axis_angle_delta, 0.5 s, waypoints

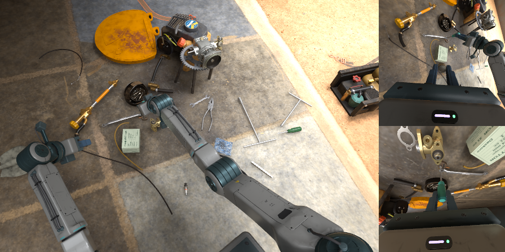R 914 -271 112, 67 -1 -75, 2 100 0, 20. L 810 36 240, 24 -68 -70, -46 -71 53, 21. Camera 228 87 1167, 39 -36 -85, -61 -79 6

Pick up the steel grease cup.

right position: -1.1 -3.1 0.1; rotation: -0.94 -0.35 0.01 0.5; gripper: 0.0
left position: 0.0 0.0 0.0; gripper: 1.5
